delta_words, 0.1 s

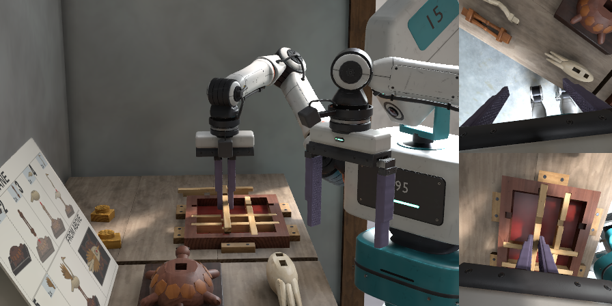R -13 515 1622, 0 100 4, 100 0 4, 13. L 187 406 1138, 0 100 0, -67 0 74, 128. Base. Camera 1342, 0 24 97, 100 1 0

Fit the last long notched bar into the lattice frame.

R left 1 down 1 near 3 tipaway 0 close 13 L right 0 B500500500
